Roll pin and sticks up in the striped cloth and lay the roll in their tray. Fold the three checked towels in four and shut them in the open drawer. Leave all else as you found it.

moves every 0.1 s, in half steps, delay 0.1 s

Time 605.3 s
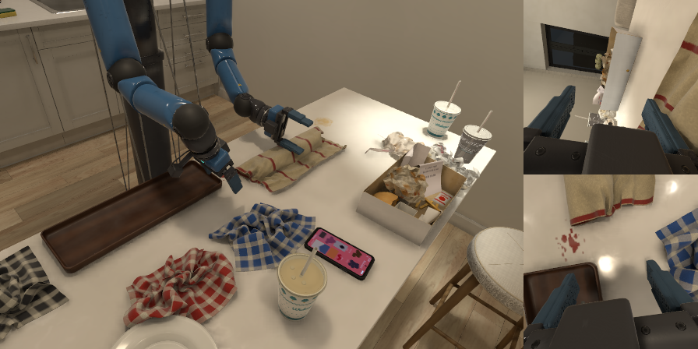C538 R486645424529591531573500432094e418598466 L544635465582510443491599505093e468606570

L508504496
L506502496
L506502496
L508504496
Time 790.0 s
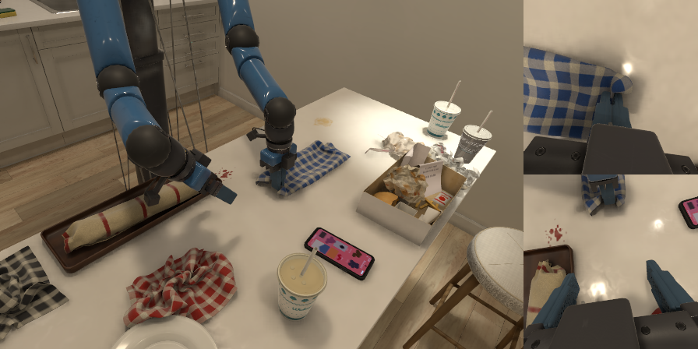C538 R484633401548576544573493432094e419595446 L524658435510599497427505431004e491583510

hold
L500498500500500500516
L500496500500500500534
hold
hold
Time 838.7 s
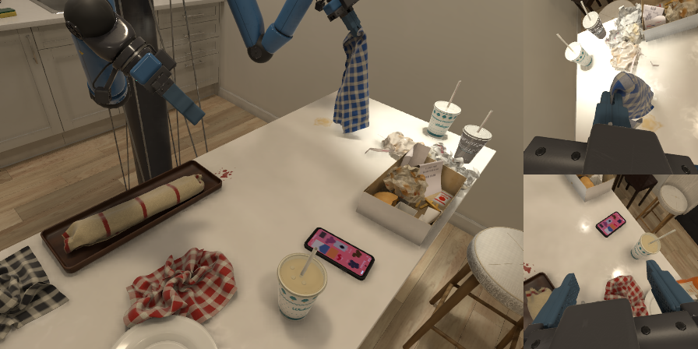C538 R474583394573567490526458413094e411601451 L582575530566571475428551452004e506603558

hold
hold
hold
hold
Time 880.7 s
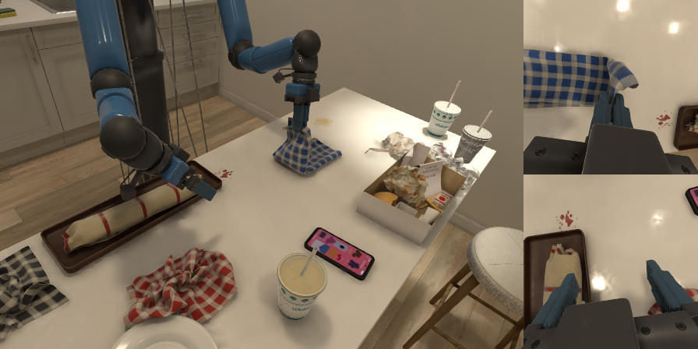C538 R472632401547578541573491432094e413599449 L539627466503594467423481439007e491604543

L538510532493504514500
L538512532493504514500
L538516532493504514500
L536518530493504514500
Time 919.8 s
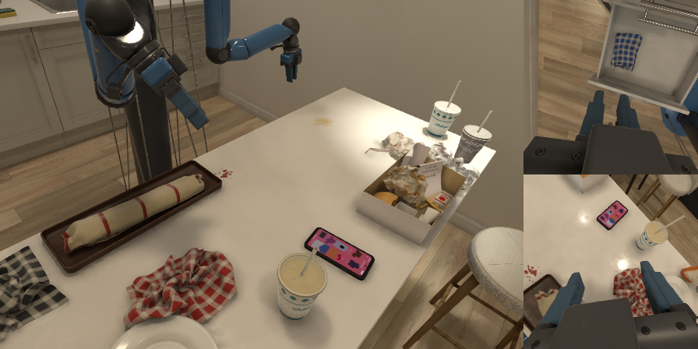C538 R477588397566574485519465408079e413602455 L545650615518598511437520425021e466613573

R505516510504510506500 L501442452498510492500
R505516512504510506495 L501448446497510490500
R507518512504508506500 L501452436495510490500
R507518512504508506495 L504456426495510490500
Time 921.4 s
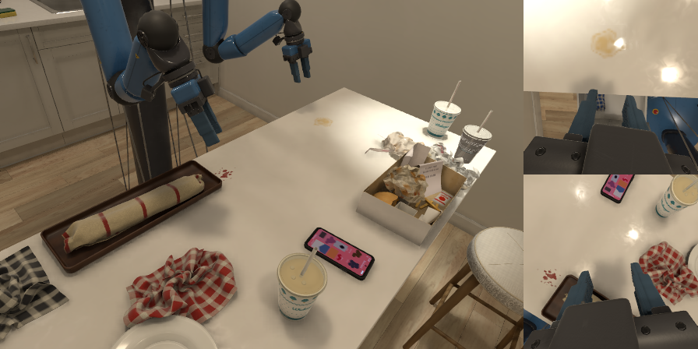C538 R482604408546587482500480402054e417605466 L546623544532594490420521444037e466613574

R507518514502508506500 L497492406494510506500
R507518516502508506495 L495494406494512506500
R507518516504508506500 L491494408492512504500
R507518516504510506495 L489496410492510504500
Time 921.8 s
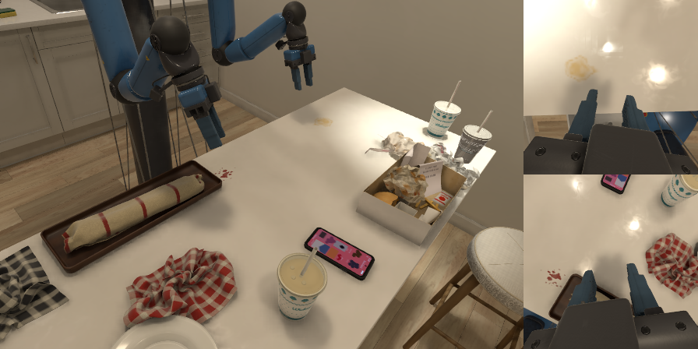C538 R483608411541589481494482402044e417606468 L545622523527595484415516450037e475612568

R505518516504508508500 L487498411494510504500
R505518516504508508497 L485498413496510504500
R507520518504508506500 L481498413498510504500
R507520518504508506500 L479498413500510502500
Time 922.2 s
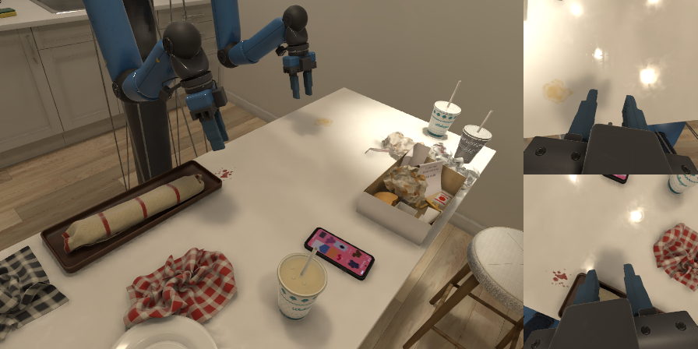C538 R485613415535592482488485402036e418606470 L541621504523595480411512456037e480611561

R507518518504508506500 L477498415500510502500
R505518518504508508500 L475498415498510502500
R505520520504508508500 L473498413498510502500
R507520518502508506500 L471498415498510502500
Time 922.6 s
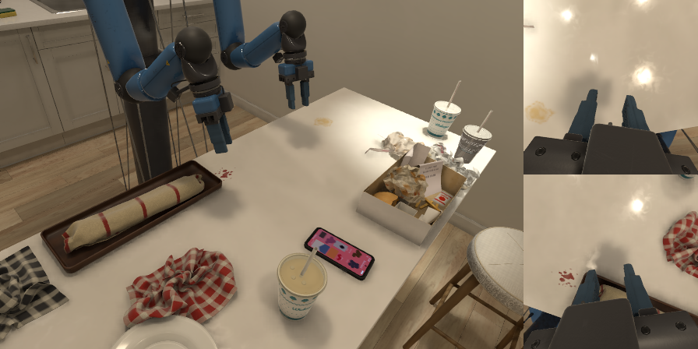C538 R486617419529594483483487402036e419607472 L536621485520596479408511462037e484608551

R507520518504508506500 L467498416500510502500
R507518518504508506500 L468498420500510502500
R507514516502506504500 L474498433498508502500
R505510512502506504500 L479498453498506502500
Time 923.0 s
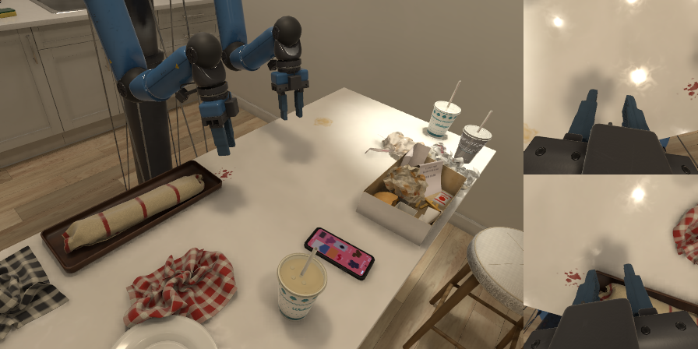C538 R488621423524596483478489403036e420607474 L530621468517596478406510469037e485605541

L489498479
R500500502 L498498494
hold
hold
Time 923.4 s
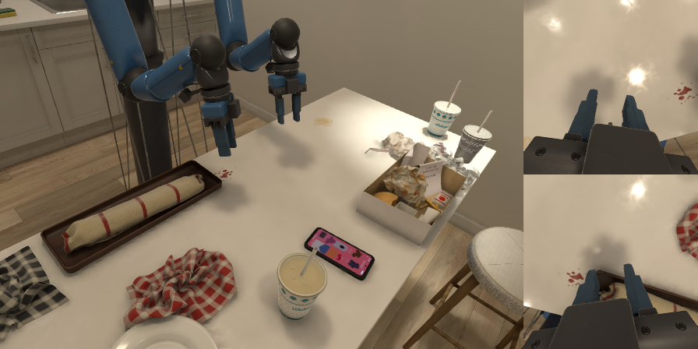C538 R488622423523596484476489403036e420607474 L528621465516596477405509470037e485604539

hold
B500496500
B500489500
B500481499
B500474499
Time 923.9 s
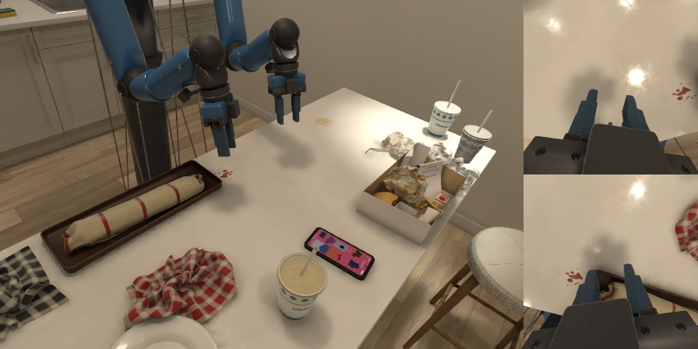C538 R487622422522596484477489403036e419607472 L528621464516596477405509470037e484604538

B500467499
B500460499
B499455498
L498500500 B499451498
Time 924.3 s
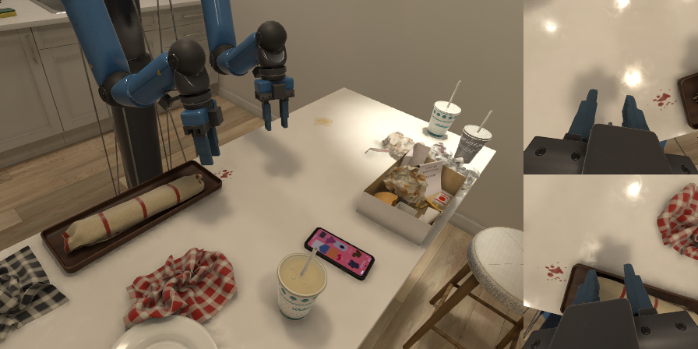C538 R475622409522596484476489404036e405607458 L515621451516596477405509470037e471604523

B500447499
B500444499
B499442498
B499441498
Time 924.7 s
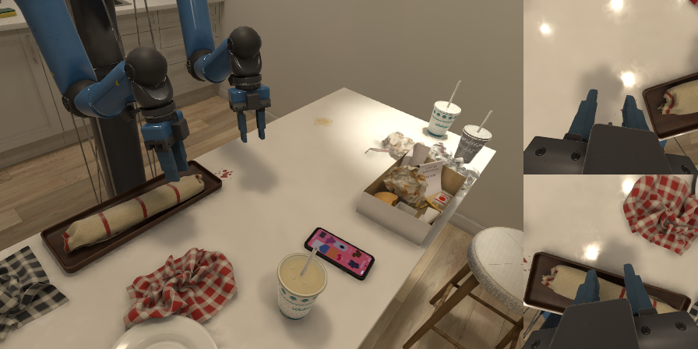C538 R458622392522596484476489404036e388607441 L499621433516596477405509471037e454604505

B500442498
B500443498
B499445498
B499448498
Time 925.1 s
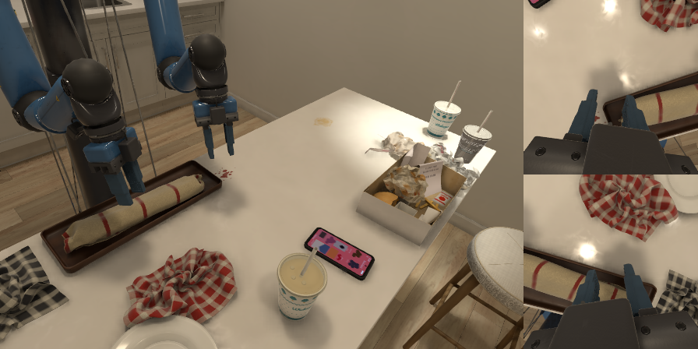C538 R439622372522596484475489404036e370607422 L480621413516596477405509471037e436604486

B500454499
B500459499
B500464499
B500470499
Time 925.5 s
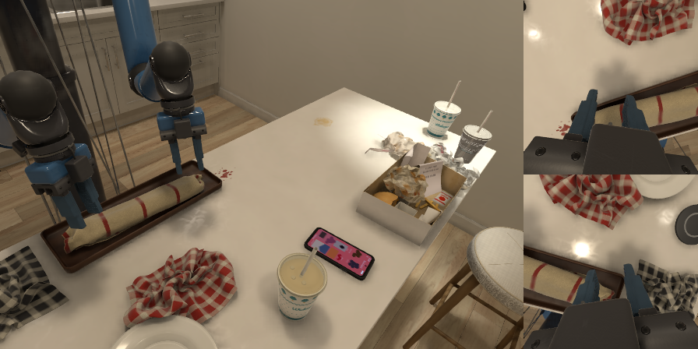C538 R425622357523596484475489404036e357607409 L466621398516596477405509472037e423604472

B500478499
B500485499
B500493500
hold
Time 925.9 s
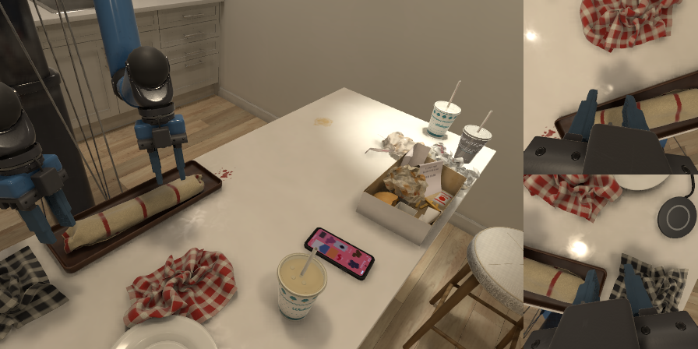C538 R418622351523596484474490404036e352607403 L459621391516596477404509472037e418604467

hold
hold
hold
hold
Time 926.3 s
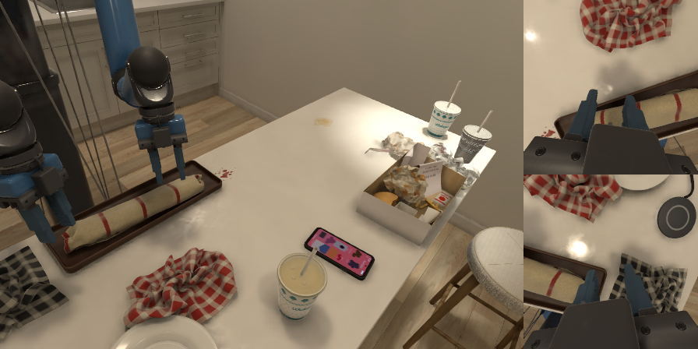C538 R419622352522596483475489404036e352607404 L460621392516596476404509472037e419604467

R508502498500494502496
R520504501500488506500
R532508504500480508500
R540514504501474510500
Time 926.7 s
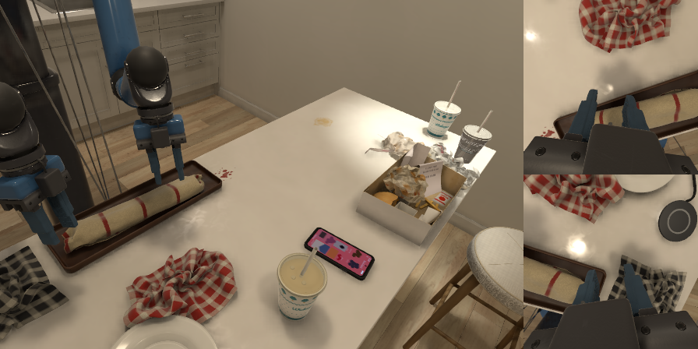C538 R422623351520597485481489402032e355605402 L459621392516596477404509472037e418604467

R542520502501472512500
R538526498501474512500
R532530496501474512500
R530534496499472512500
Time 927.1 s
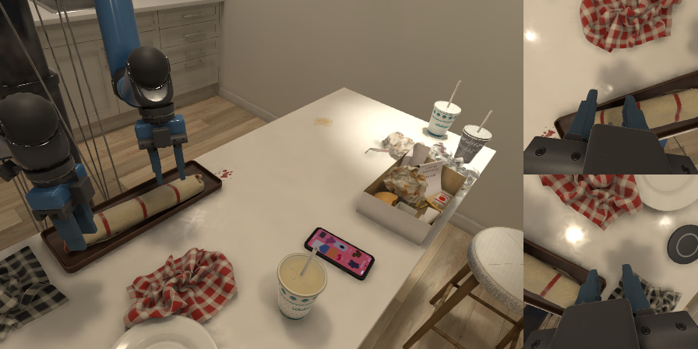C538 R431628351514598489502489401032e363602399 L460621392516596477404509472037e419604467

R530536492499472512500
R528538490501474512500
R524540491501472512500
R521544487501472510500
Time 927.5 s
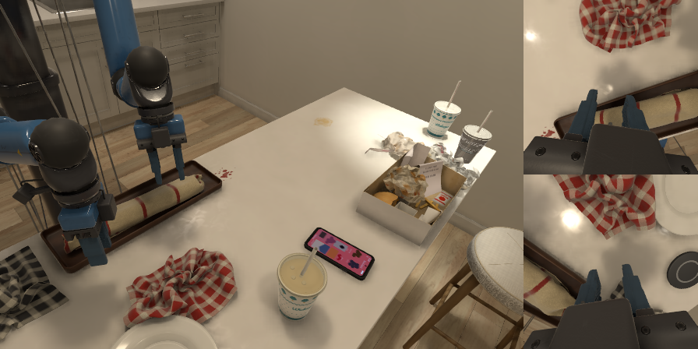C538 R437636350506599492524490404032e369597396 L460621392516596477404509472037e418604467

R517550485504476508500
R515552485508480506500
R511546489508484504500
R508536494506490502500
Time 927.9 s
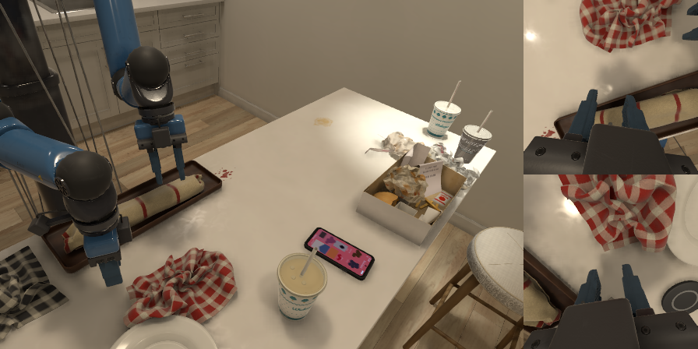C538 R440646347502600496540496409032e373594393 L460621392516596477404509472037e418604467

R504520496502496500500
hold
hold
hold
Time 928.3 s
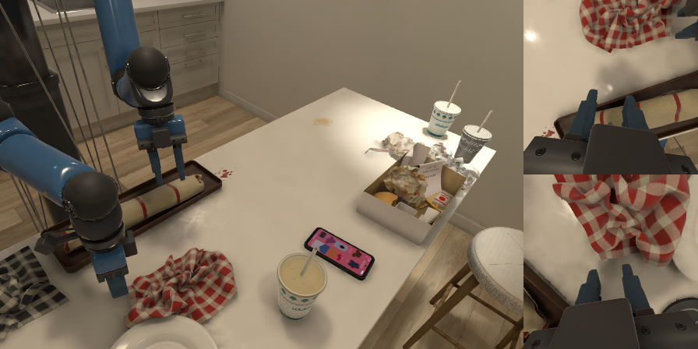C538 R442651346501600499545498411032e375592391 L460621392516596477404509472037e418604467

R502514502500494500500
R504528500500488500500
R504534500500488500500
R504530500500490500500
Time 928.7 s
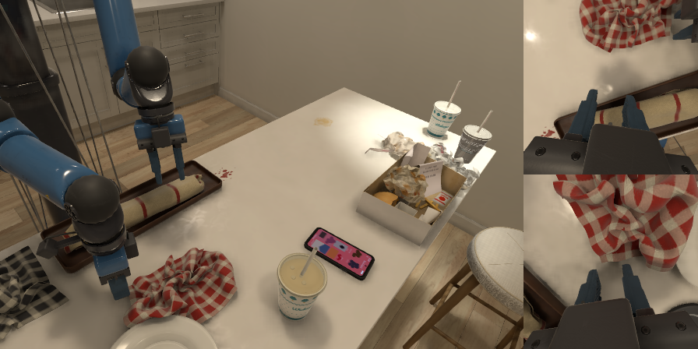C538 R442655346501600499550498413032e375591391 L460621392516596477404509472037e418604467

R502516502500494500500
hold
hold
R500500500
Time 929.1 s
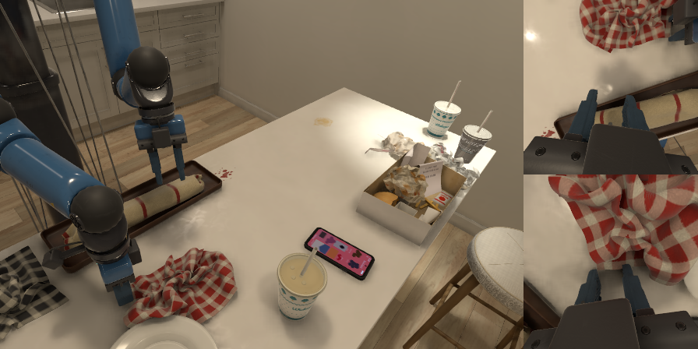C538 R443659346501600499553499415032e376591391 L460621392516596477404509472037e418604467

hold
R500500500
R500502500
hold
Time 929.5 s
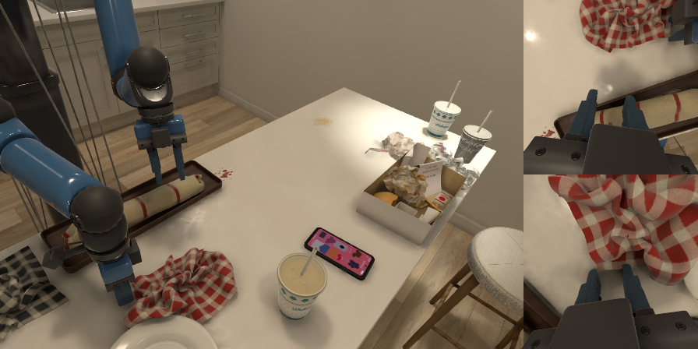C538 R443659346501600499553498415032e376591391 L460621392516596477404509472037e418604467

R500502500
R500502500
R500502500
R498504500498500500495
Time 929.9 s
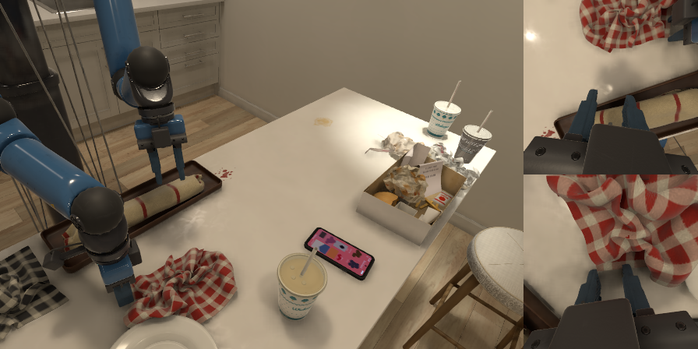C538 R443659346501600499553498415032e376590391 L460621392516596477404509472037e418604467

hold
hold
R500506500
hold
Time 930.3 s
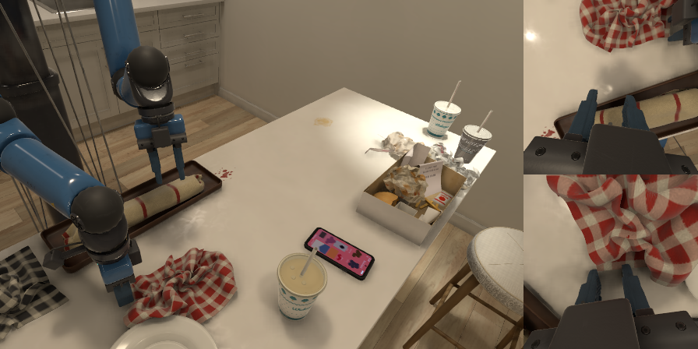C538 R442659346501600498553498415027e376591391 L460621392516596476404509472037e418604467

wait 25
R498508500
hold
R500506500
hold
hold
hold
hold
hold
hold
R498508500
hold
hold
R500506500
hold
hold
hold
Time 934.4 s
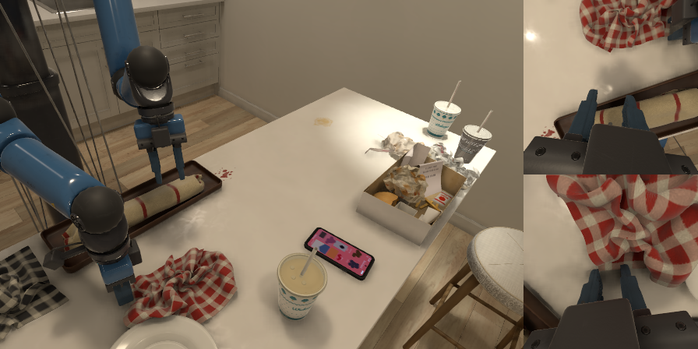C538 R443660346501600498553498415027e376590391 L460621392516596476404509472037e418604467

hold
R498508500
hold
hold
R498506500500500500495
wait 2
R500508500500500502495
hold
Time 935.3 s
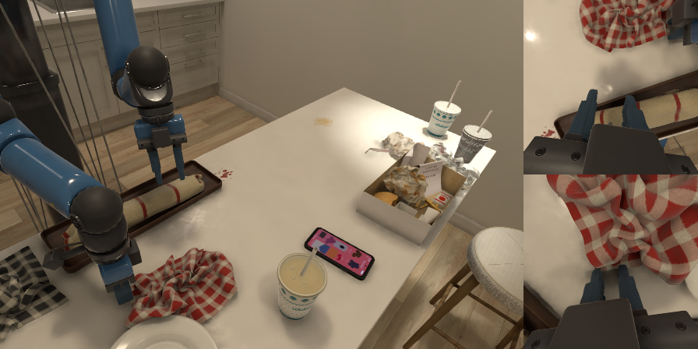C538 R443660346501600498553498415020e376590391 L460621392516596476404509472037e418604467

R498506500
R498506500500500500495
hold
R498508500
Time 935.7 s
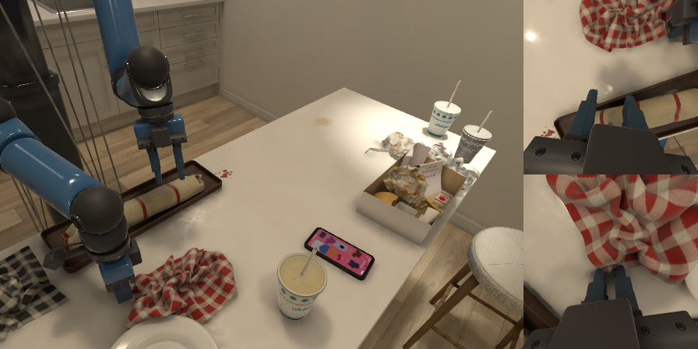C538 R443660346501600499553498415015e376590391 L460621392516596477404509472037e418604467

hold
R498506500500500502495
hold
hold
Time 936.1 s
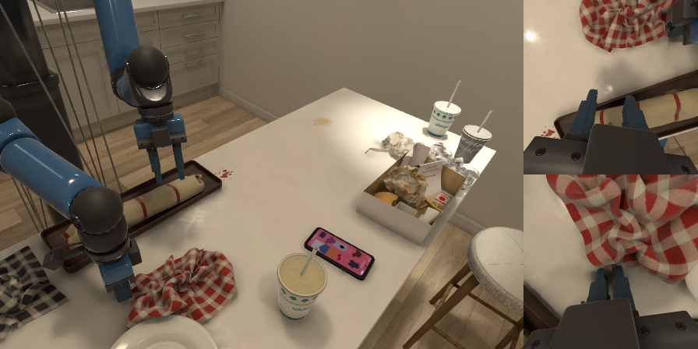C538 R443660346501600499553498415011e376590391 L460621392516596476404509472037e418604467

R498508500
R498508500500500500497
hold
hold
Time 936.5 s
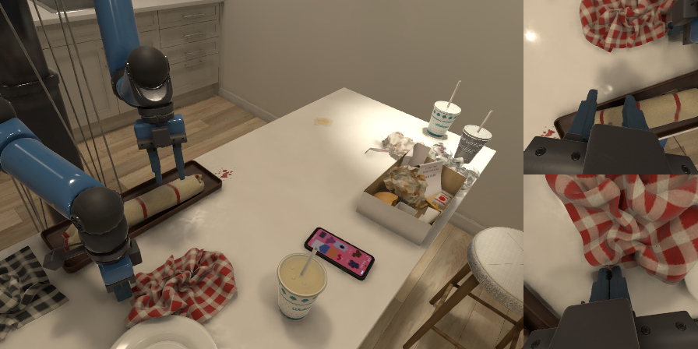C538 R443660346501600499553498415006e376590391 L460621392516596476404509472037e418604467

hold
R498508500500500502497
hold
hold
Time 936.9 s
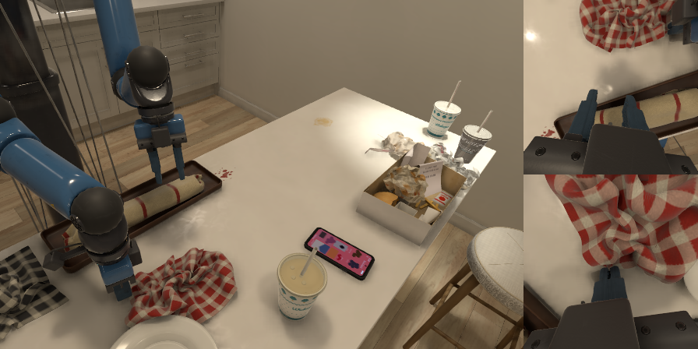C538 R443660346501600499553498415002e376590391 L460621392516596476404509472037e418604467

hold
hold
R498508500500500500505
hold
hold
R498508500500500502500
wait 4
R494498498498498500500 L502502496502506500497
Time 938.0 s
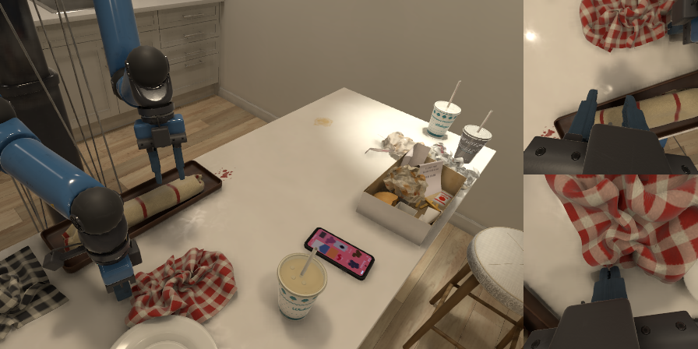C538 R443660346501600499553498415002e376590391 L460621392516596476404509472037e418604467

R490484497 L506506494502512498507
R488466495498496498500 L508508492504516498500
R482456493498494496500 L508510492506522498500
R475454489496492494500 L508510492506524496500
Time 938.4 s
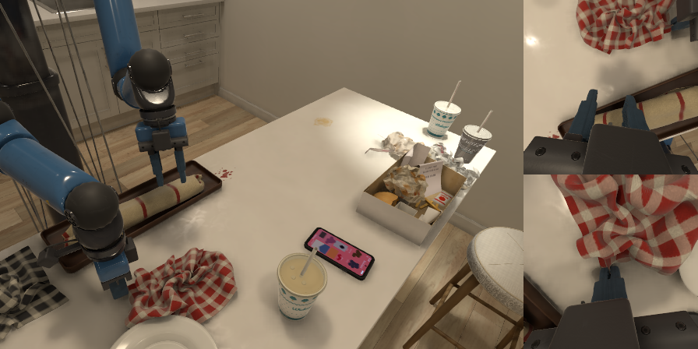C538 R441655345503600497555496417002e372594392 L461622390515596477402511482034e420603466

R473454487494492494500 L507510490506524496500
R473456485494492494500 L507510490506524496500
R471458484494490494500 L507510490506524496500
R469460482492490494500 L509512489506526496500
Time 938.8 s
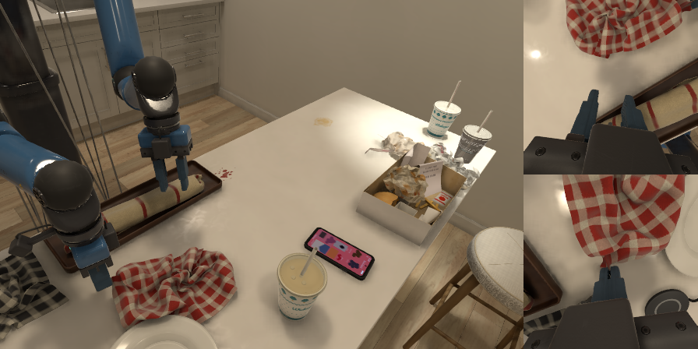C538 R435644342508599493560489420002e366598394 L463625388514597479401514501034e421602464

R469460482492492496500 L509510489504526498500
R469460482494492496500 L507510490504524498500
R471458482494492494500 L507510490506524496500
R471460482492494494500 L507510490506524496500
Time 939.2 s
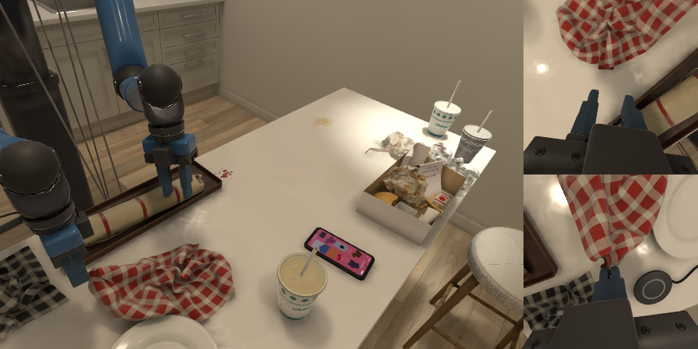C538 R428635338513598488564482426002e361600394 L465627386512597481403516521034e423601462

R471460480492494492500 L509510489506524496500
R471458480492494492500 L509510489506524496500
R473460481492494494500 L508510492506524496500
R479468485494496496500 L506508492504518498500
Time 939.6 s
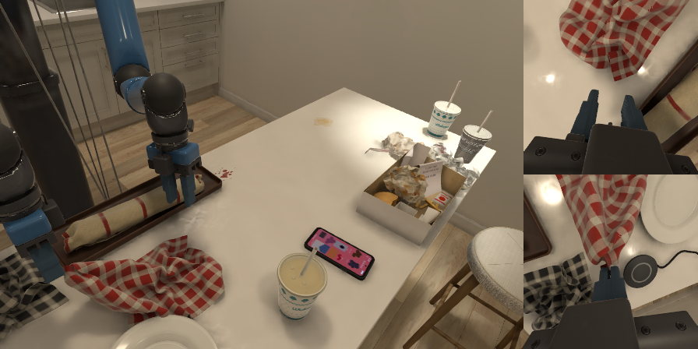C538 R422626333519597482567474430002e357602394 L467630383511598483410517539034e424599459

R485478489496496496500 L506506494502512498500
R492488494 L504502498500508498500
hold
hold
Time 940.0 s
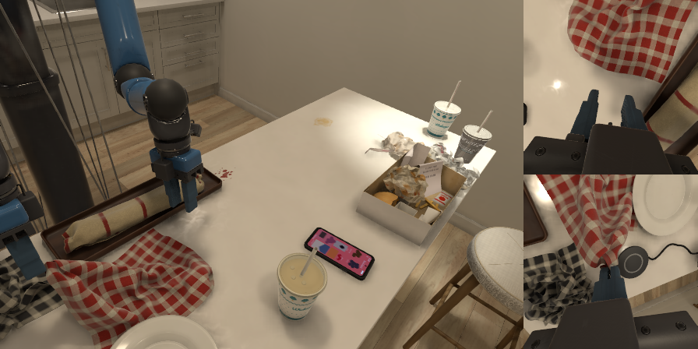C538 R419622331521596480568471432002e356602394 L468631382511598483414518547034e424598459

hold
hold
L494500498500492502500
L488500497502484504500
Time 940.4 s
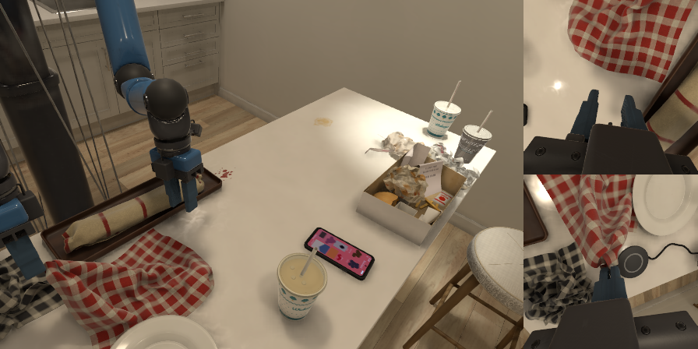C538 R419622331521596480568471432002e356602394 L468631382511598483414518547034e424598459

L482502497502476504500
L478502495500468504500
L476504495500466506500
L476504497500466506500
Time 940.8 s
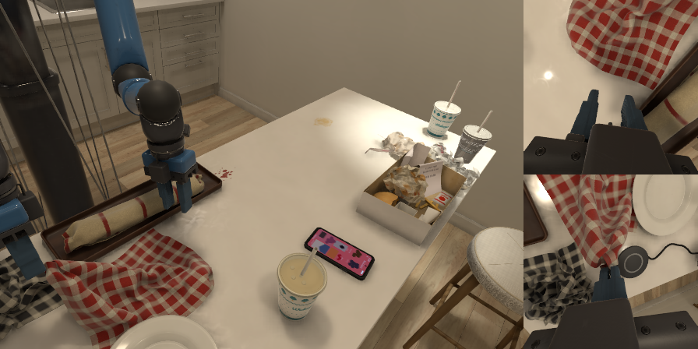C538 R419622331521596480568471432002e356602394 L464632381511598486405515528034e423598457

L478506499500466506500
L480508499500466506500
L480508499500466506500
L482510499500466506500
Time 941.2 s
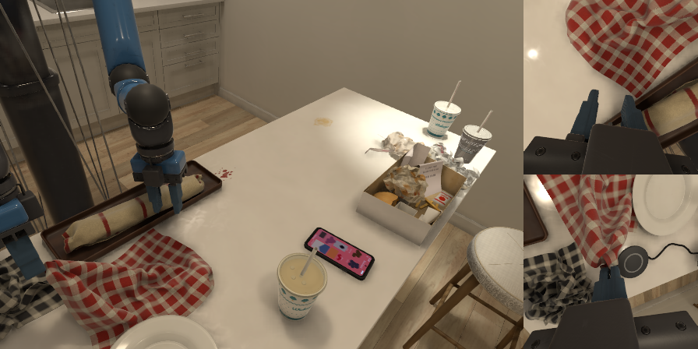C538 R419622331521596480568471432002e356602394 L459633381510599489401510502034e421598457

L482512501500468506500
L482512501500468506500
L484512503500466506500
L486514505500466506500
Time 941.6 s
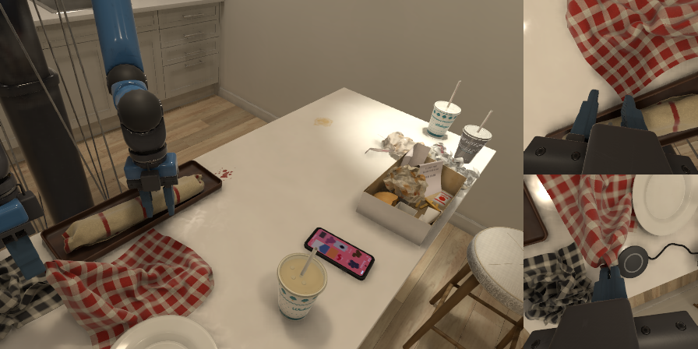C538 R419622331521596480568471432002e356602394 L455636381508599492403506477034e420598456

L486516505500466506500
L486516507500466506500
L488518509502468506500
L490522509502468506500
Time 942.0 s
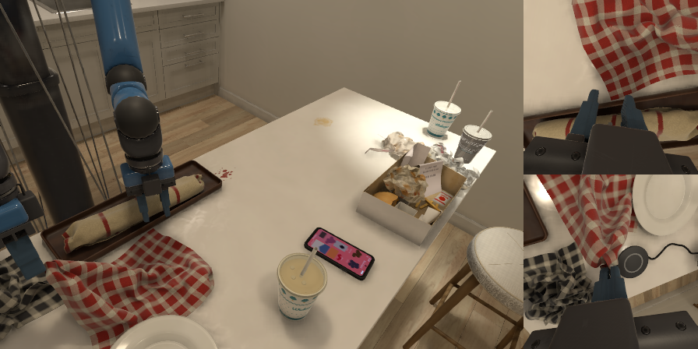C538 R419622331521596480568471432002e356602394 L452639382505600494412502452034e419599457

L490528509504466506500
L490536509504468508500
L492532506504474506500
L496524506502482504500
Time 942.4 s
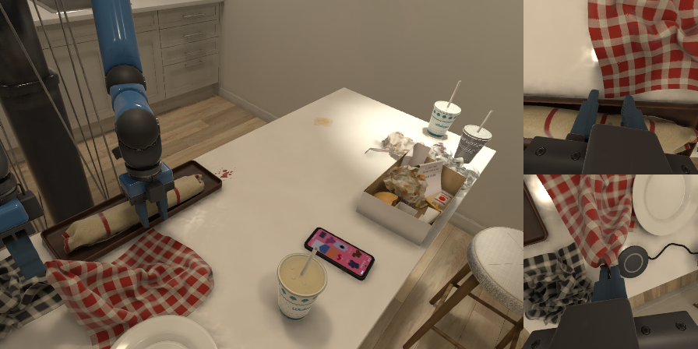C538 R419622331521596480568471432002e356602394 L450646384501600498426500433034e419599458

L496512504500490502500
L498504502
hold
hold
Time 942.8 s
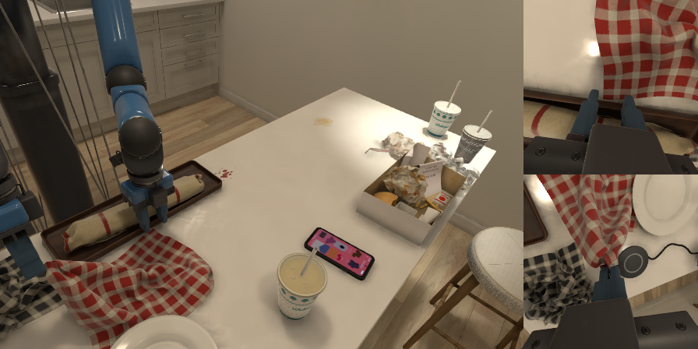C538 R419622331521596480568471432002e356602394 L449649384500600499431499428034e419600458

L500506500
L500512500500498500500
L500520500500494500500
L498526500500492500500
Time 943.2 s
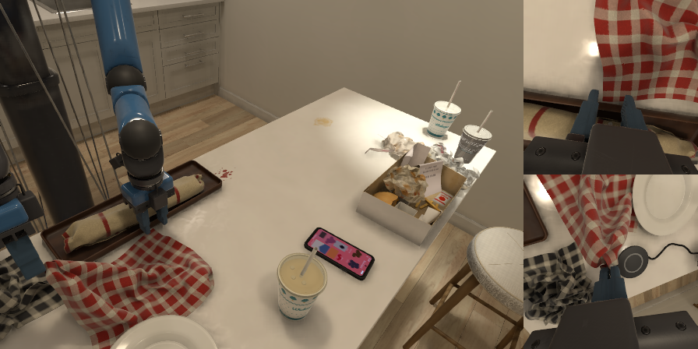C538 R419622331521596480568471432002e356602394 L450651384500600499432499426034e419600458

L498530500500492500500
L500528500500494500500
L500522500500494500500
L500514502
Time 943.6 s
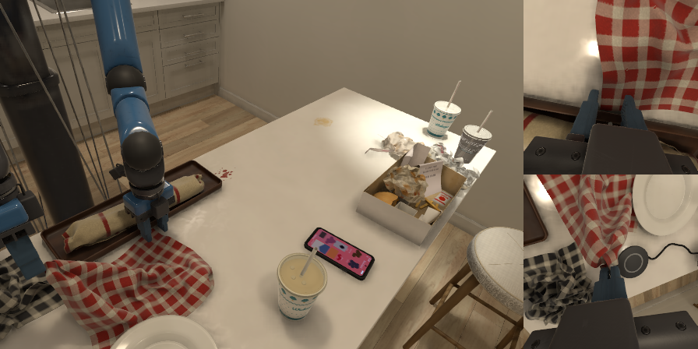C538 R419622331521596480568471432002e356602394 L449657384500600499436499423034e419600458

L500506500500498500500
hold
L498500500
hold
hold
